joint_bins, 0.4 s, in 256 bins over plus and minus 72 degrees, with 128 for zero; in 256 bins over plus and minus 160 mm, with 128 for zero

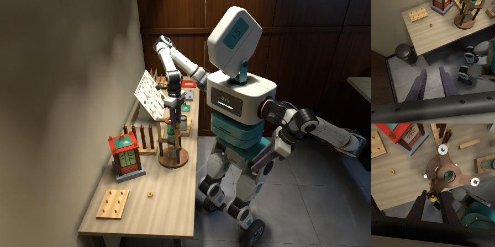R joints 146 38 -124 121 -51 76 136, 341 -159 300, 0 0 -100, -94 -33 0, 36. L joints 111 91 -75 112 -59 97 -28, 361 349 368, 25 -43 -87, -86 -50 0, 36. Torso joints 340. Base. Camera 1027 742 1060, -53 -64 -56, -76 65 -3

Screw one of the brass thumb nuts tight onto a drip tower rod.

115 133 143 128 121 138 51 72 128 128 128 128 128 128 128 72 128 128 128 128
